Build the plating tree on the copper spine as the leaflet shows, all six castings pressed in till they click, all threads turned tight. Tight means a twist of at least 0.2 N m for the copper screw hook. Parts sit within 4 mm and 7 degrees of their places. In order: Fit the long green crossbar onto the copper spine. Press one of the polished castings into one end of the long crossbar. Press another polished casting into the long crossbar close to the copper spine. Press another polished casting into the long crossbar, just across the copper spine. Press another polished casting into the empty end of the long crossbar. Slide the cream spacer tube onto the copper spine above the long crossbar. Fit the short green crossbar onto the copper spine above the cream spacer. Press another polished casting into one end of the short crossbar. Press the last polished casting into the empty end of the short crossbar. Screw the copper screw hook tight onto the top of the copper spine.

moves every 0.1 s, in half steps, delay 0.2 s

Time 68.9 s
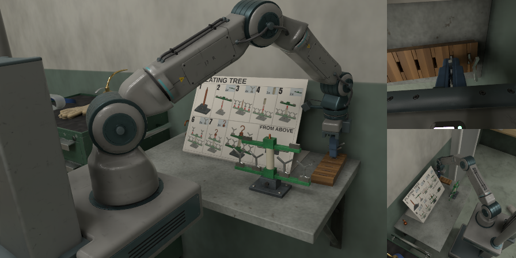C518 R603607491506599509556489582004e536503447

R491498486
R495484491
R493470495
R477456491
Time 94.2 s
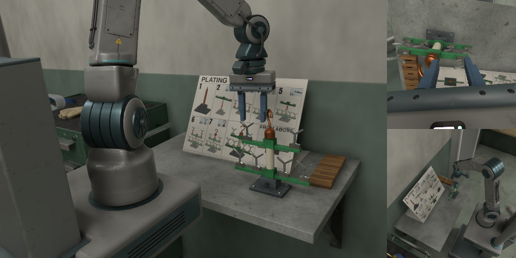C518 R537565465500600501408500539044e471454440

R533500470503460500500
R524500457503462500500
R509500445500462500500
R495500441500462500500
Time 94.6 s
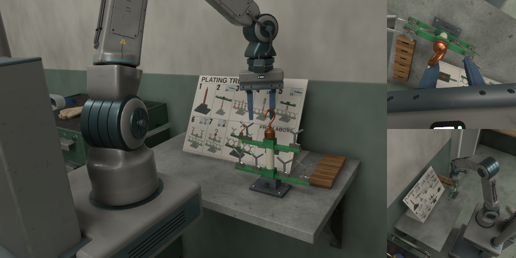C518 R543565466500600500401500511044e475456443

R480500451500462500500
R469500469500462500500
R465500493498462501500
R465500511498462501500
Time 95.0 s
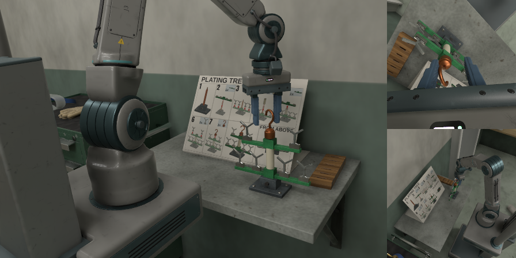C518 R543565455500600501401500483044e475454436

R476500528500462500500
R485500538500460500500
R504500536500460500500
R523500528500460500500
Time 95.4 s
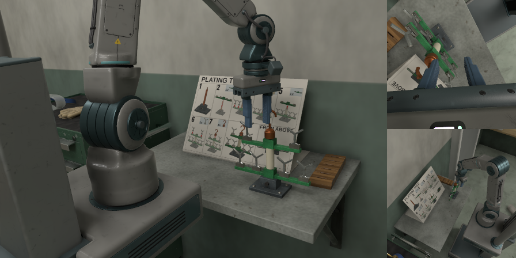C518 R537565456500600500410500457044e472453432

R541502512501462502500
R547502494501462502500
R548500473500462500500
R544500459500462500500
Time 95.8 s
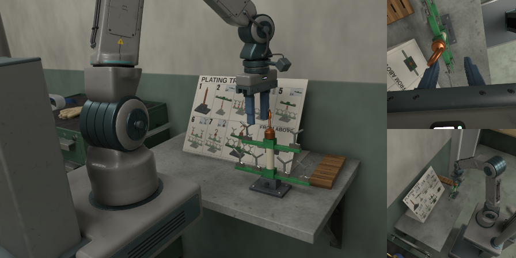C518 R540565461500600500426500433043e475454436

R530500454500462500500
R509500458500462500500
R486498467500462500500
R472500476500462500500
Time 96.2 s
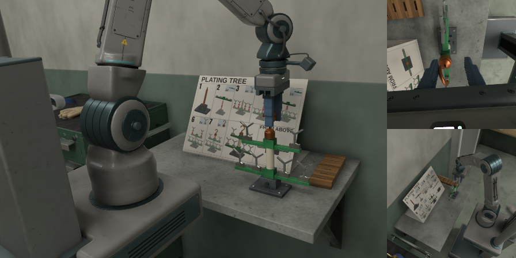C518 R549565455500600500447500415044e480455437

R464500494500460500500
R461500509500460500500
R466502525498460501500
R488500533500462500500
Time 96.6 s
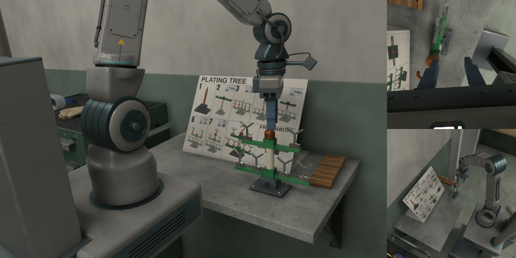C518 R545565450500600501472501404044e477453432

R512502537500460500500
R531502534500460500500
R549500524500462500500
R559500511500462500500
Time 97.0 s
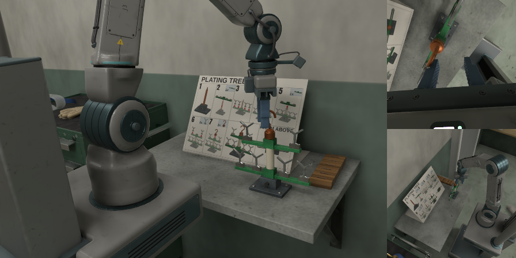C518 R542565455500600500500500400043e476453432

R556500495500462500500
R541502481500462500500
R523500471500462500500
R506500464500462500500
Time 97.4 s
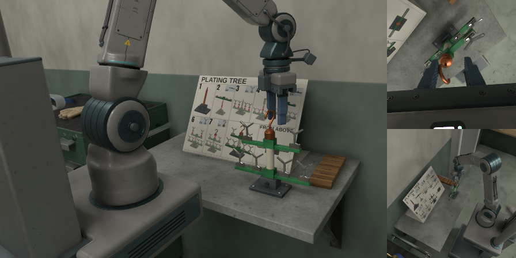C518 R552565458500600500528500404044e483456437

R485500466500462500500
R470498476502462499500
R461502491500460500500
R465500508500460500500
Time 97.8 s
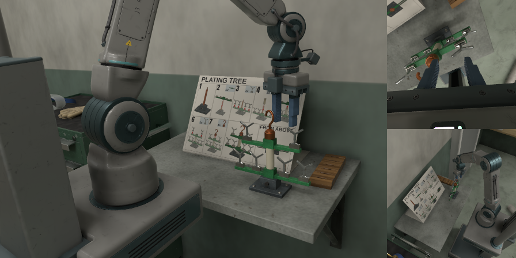C518 R554565453500600500553500415044e484456434

R479500528498460501500
R492500543500462500500
R510500549500462500500
R518500547501464502500
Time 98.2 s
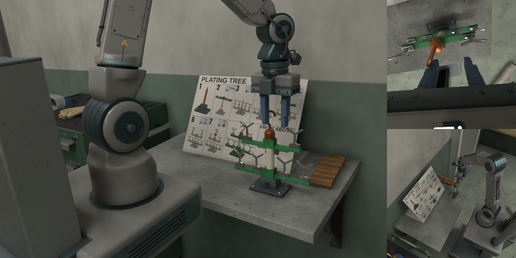C518 R548565453500600500575500434043e481454431

R506500529501476502500
R482500507
R478498495
hold
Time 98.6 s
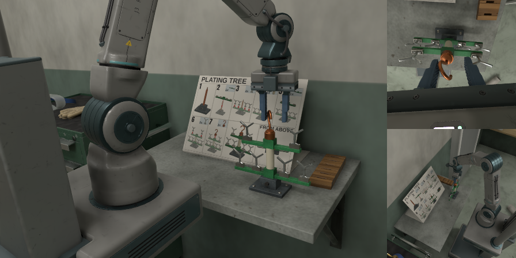C518 R550565462499600500588501453044e483456435

hold
hold
R499500498500502500460
R499500498500504500460
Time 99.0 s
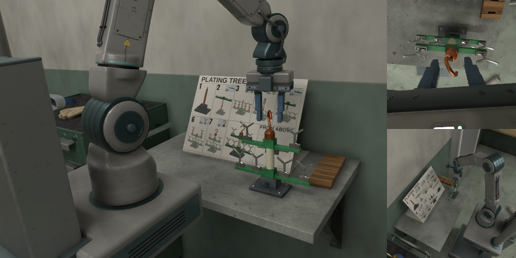C518 R547565461500600500589501454044e481455433

R500500500500508500468
R500500500499516498500
R500500500500548500500
R500500500500584500500
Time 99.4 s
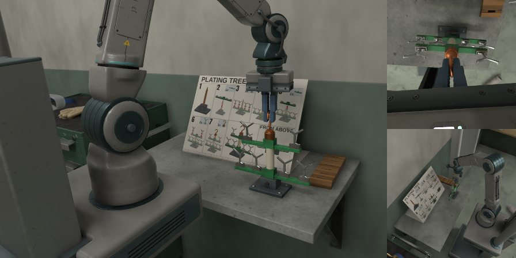C518 R547565461500600500587500451006e481455433

R500500500500604500500
R500500500499610498500
R502500499499610498500
R502500499499608498500
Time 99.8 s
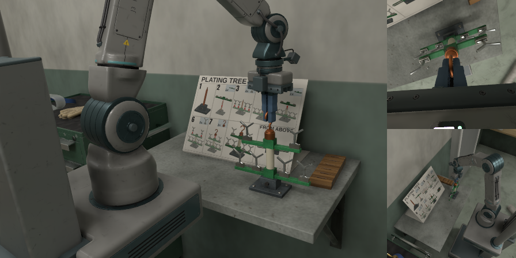C518 R547565461500600500552500415006e481455435

R502500499499608498500
R502498499499604498500
R502498499497582500500
R502498499497554500500e494502515
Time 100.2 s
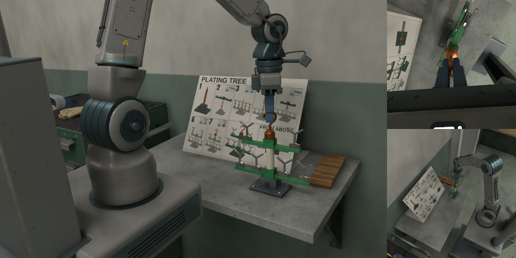C518 R547565461500600501477501403006e480455437

R502498499499526498500
hold
hold
R502498499498518501500
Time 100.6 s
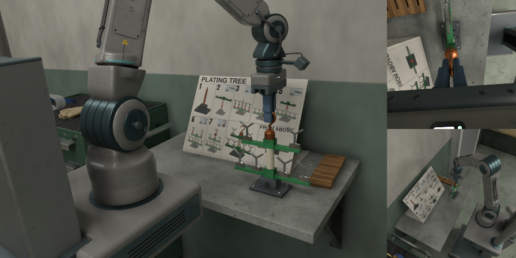C518 R547565461500600501439500421006e479456439

R502498499497534500500
R502498499497534500500
R502498499499526498500
R502498499499516498500
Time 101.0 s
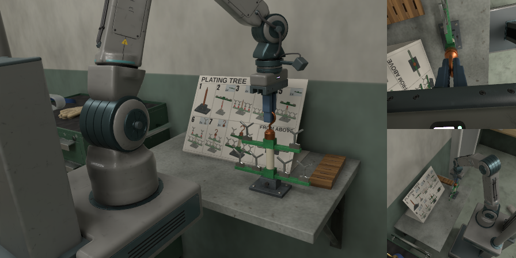C518 R547565461500600501430500429006e479456440

hold
hold
R502498499498502501534
R502494499
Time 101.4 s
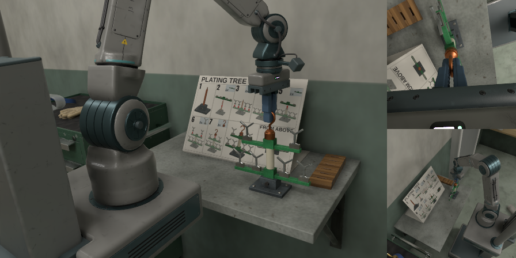C518 R547565461500600501422501438006e478456440

R500478500
R500456500
R499434498
R495420497
